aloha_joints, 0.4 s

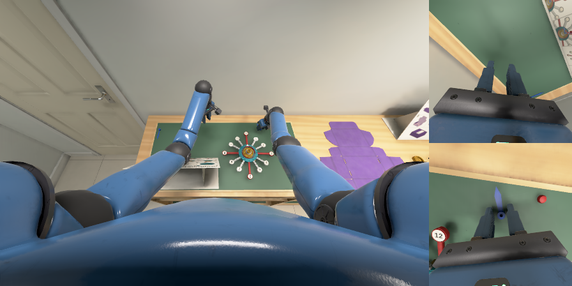R joints 14 41 31 9 -60 145, 671 -328 26, 23 8 -97, 32 -95 0, 28. L joints -17 37 69 0 -106 59, 619 50 191, 0 0 -100, -66 75 0, 28. Torso joints 784. Base. Head 0 62. Camera 95 0 871, 47 0 -88, 0 -100 0
[-0.300, 0.647, 1.209, -0.004, -1.856, 1.023, 0.30, 0.236, 0.711, 0.544, 0.151, -1.049, 2.523, 0.30, 0.784, 0.000, 0.000, 0.000, 0.000, 1.079]

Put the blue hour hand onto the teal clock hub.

[-0.299, 0.648, 1.208, -0.003, -1.856, 1.023, 0.30, 0.236, 0.712, 0.540, 0.151, -1.047, 2.522, 0.04, 0.784, 0.000, 0.000, 0.000, 0.000, 1.078]
